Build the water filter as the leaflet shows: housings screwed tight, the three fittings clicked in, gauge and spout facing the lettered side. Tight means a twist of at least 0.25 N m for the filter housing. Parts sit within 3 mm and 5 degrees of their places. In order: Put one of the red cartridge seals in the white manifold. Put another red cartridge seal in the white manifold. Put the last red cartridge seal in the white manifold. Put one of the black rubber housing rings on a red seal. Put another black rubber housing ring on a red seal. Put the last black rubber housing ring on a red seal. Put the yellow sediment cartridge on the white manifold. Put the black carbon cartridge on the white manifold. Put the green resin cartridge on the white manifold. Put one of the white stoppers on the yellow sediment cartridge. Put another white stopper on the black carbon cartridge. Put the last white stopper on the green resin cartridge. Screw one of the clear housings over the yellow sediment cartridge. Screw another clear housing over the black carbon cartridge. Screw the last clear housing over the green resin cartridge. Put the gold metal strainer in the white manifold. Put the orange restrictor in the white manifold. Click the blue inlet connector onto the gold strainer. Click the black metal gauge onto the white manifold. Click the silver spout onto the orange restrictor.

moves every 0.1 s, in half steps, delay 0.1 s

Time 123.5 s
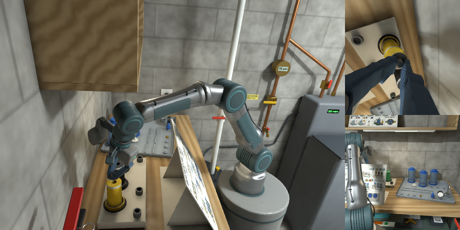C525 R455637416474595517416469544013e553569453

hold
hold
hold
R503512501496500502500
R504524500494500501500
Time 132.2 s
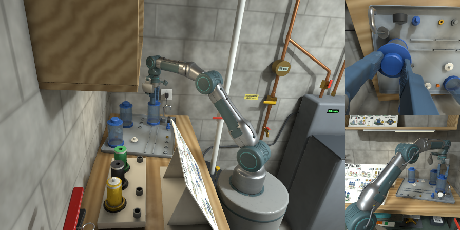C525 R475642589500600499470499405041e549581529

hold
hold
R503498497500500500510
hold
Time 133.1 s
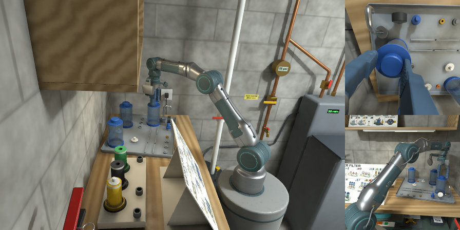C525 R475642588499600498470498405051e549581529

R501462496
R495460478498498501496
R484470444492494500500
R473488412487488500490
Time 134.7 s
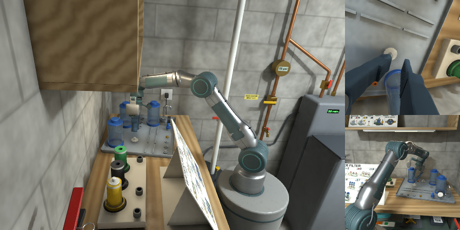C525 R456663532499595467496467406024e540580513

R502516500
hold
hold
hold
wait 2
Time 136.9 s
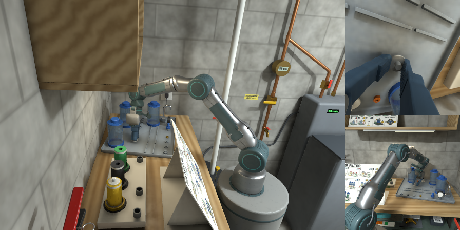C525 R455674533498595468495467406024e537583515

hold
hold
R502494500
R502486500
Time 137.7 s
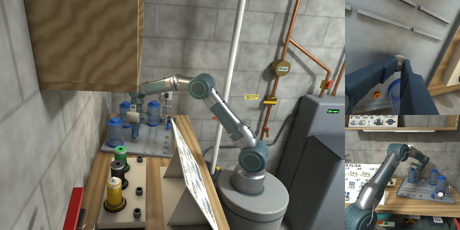C525 R455669533498595468495467406012e539582514

R502492500
hold
hold
R502478496
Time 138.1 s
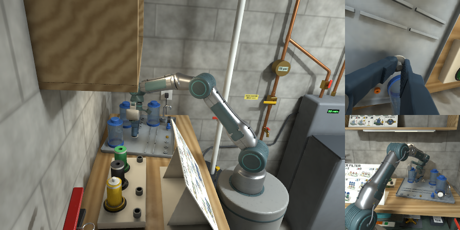C525 R455667533499595467495467406012e539582515

R501456490
R501432472
R501418450
R502422424
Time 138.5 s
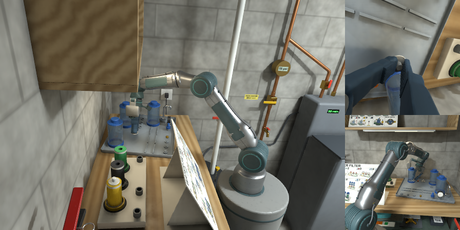C525 R455657529498595468495468406012e542577510

R501436406
R500450394
R500460390
R500470388
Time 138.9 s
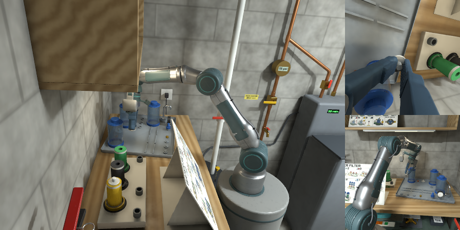C525 R455644509499595468495468405012e546571500

R500476388500500500500
R500480386
R502482386
R502480386
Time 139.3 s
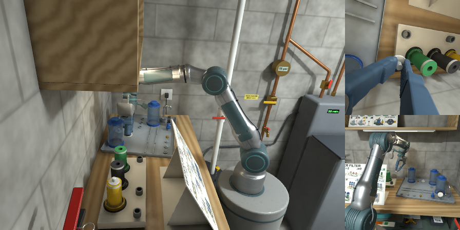C525 R455640484499595469495469405012e549567489

R502482388
R500484386500500502500
R500484388
R502488390
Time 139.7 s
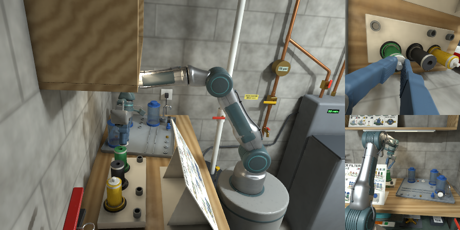C525 R454637459499595470495470405012e550567480

R503492400
R502500424
R501506452
R503506478
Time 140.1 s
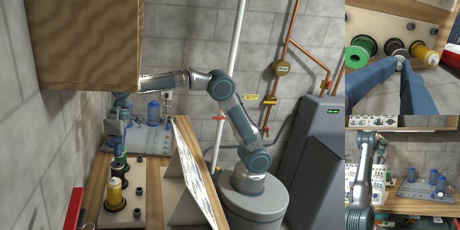C525 R454636439498595470495470405012e549568473

hold
hold
hold
hold
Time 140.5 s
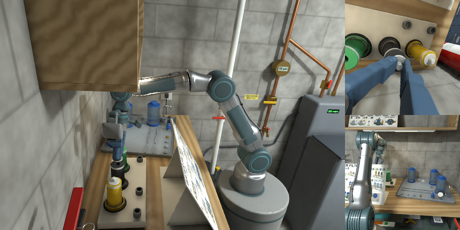C525 R454637437498595469495469405012e549568473

hold
hold
R502496504
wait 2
R504498500
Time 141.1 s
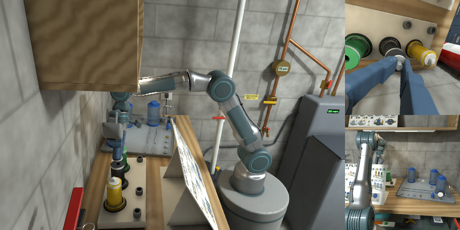C525 R454637438498595469495469405012e549568473

hold
R502504500
R502518500502500502500
R502526500
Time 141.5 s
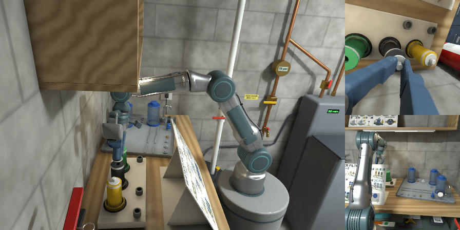C525 R454639437498595470495470405012e549568473

R502522500
R502514502500500500510
R502504502500500500506
hold
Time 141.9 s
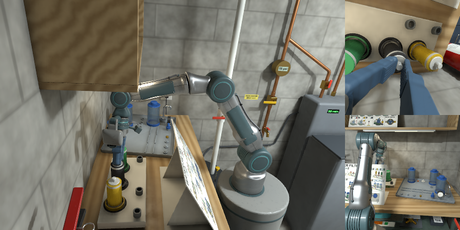C525 R454643437498595470495470405020e548568473

hold
hold
R502496498
hold
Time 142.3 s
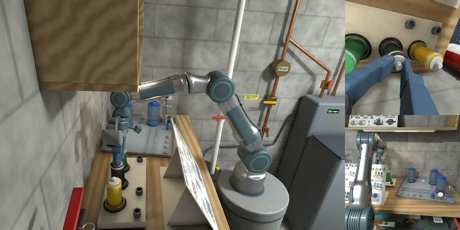C525 R454643437498595470495470405018e548568473

hold
hold
R504476504
R503456514498502502500
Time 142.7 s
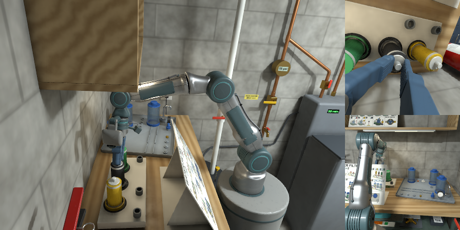C525 R454641437498595470495470405018e548568473

R499454550498506502500
R493468589496512502500
R488482611498522502500
R488492620500530502503
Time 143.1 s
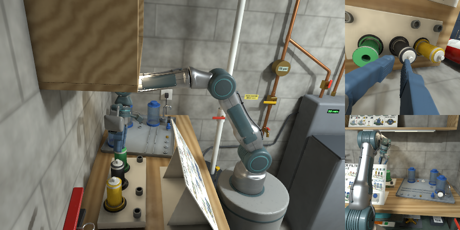C525 R452634454493595469486468406018e551566479

R488498621503536504503
R488498623503538503500
R488496624503538503500
R487498624501540504500
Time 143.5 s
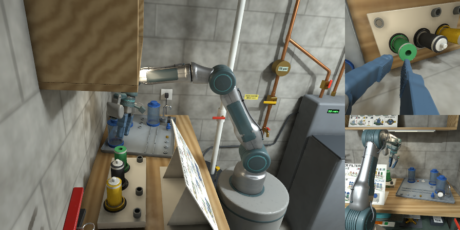C525 R449634480483595473462468413021e553564488

R486498623502540505500
R485498622501540506500
R485500622499540506500
R484504623498540507500
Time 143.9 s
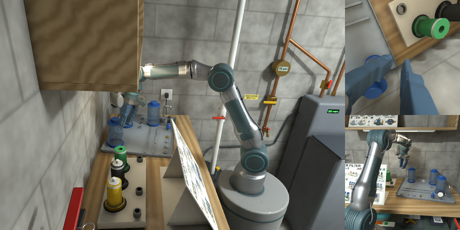C525 R445635507473594478439466429021e554565496

R481508622498540507500
R479512621497542506503
R474522618495542506503
R469534612494542505500
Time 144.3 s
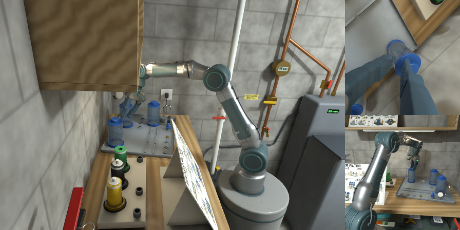C525 R440638533463592485422461452024e550569506

R464552599495540504500
R458568584496536503500
R455582562496532500500
R455588544496528499500
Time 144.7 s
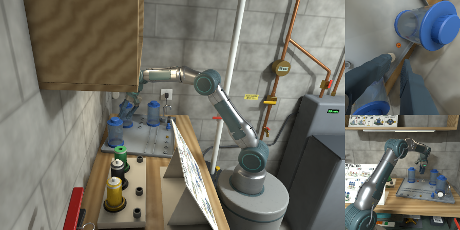C525 R431652553459591491412458477024e541580515

R462572528499522498500
R474548517500514498500
R487522506500508500500
hold
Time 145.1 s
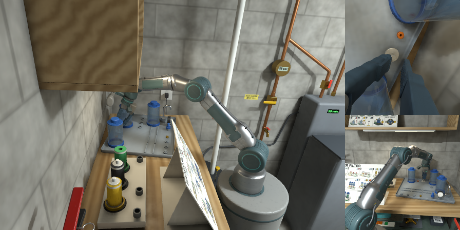C525 R425664558460592494409460488024e534588519

R502498496502500502500
hold
R500498498
R500500498
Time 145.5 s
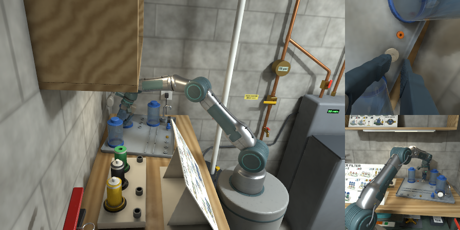C525 R425664557460591495409459488024e534588518

R502510496
R505522495
R505532495
R502532496
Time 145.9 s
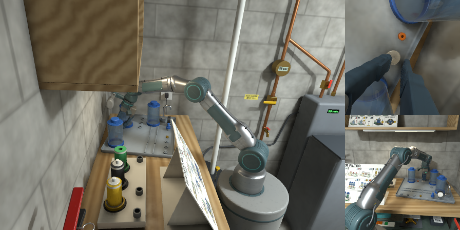C525 R425669557460591495409459488024e534588518

R504526499
R506516501
hold
R502500498
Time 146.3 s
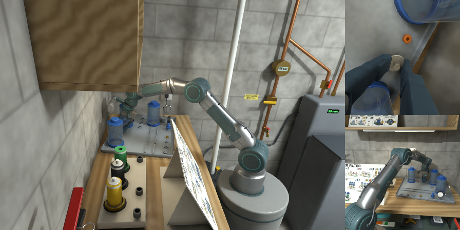C525 R426673557460591495409459488024e534589519

hold
R502498498500500500490
hold
hold
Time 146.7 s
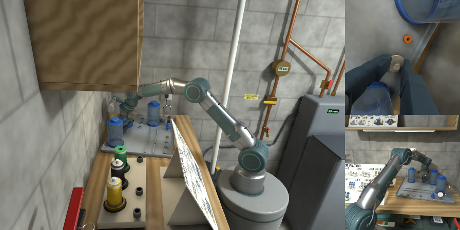C525 R426673557460591495409459488024e534589519

hold
hold
hold
R502492498
R502482498
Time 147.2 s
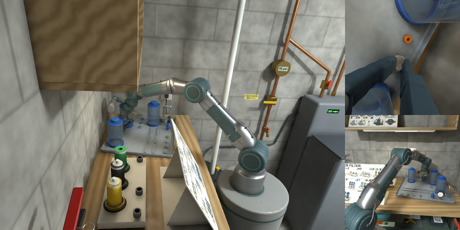C525 R426673557460591495409459488014e534589519

R500470498
R500464500
R502470500
hold
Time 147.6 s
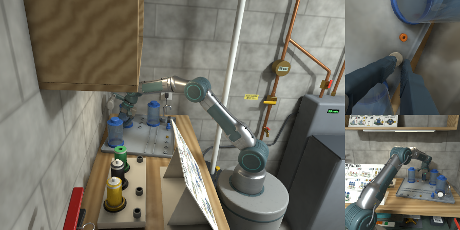C525 R425667557460591495409459488014e535588518

hold
hold
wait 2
R501496496
hold
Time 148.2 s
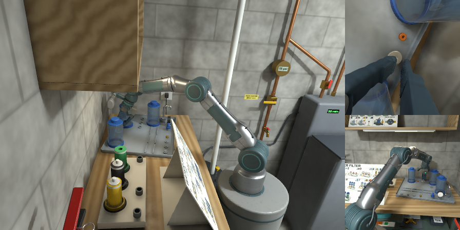C525 R425667557460591495409459488014e535588518

hold
hold
R502498498500500500510
hold
hold
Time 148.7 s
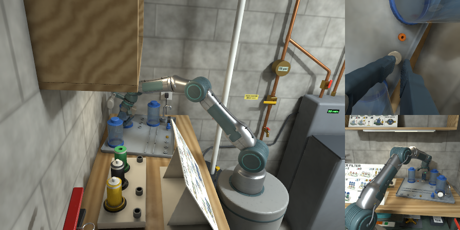C525 R425667556460591495409459488024e534588518

hold
R500492498
R498482498
R498480498
hold
